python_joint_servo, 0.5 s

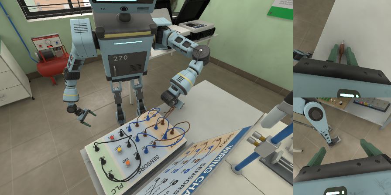R joints -6 31 -12 45 121 -53 34, 75 -374 481, 27 63 -73, 90 -44 -5, 110. L joints 108 27 -125 96 88 -100 4, 398 290 836, -29 65 -70, 92 40 -1, 27. Torso joints 454. Base. Camera 952 -153 1512, -69 24 -69, 31 95 3
right.servo_j([-0.099, 0.539, -0.205, 0.793, 2.109, -0.918, 0.587])
right.gripper.move(0.110)
left.servo_j([1.893, 0.471, -2.181, 1.679, 1.527, -1.743, 0.074])
left.gripper.move(0.027)
torso.move(0.454)
base.move(0.000, 0.000, 0.000)

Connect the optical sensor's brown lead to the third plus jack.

right.servo_j([-0.101, 0.540, -0.205, 0.796, 2.109, -0.917, 0.589])
left.servo_j([1.890, 0.475, -2.182, 1.683, 1.519, -1.734, 0.079])
left.gripper.move(0.000)
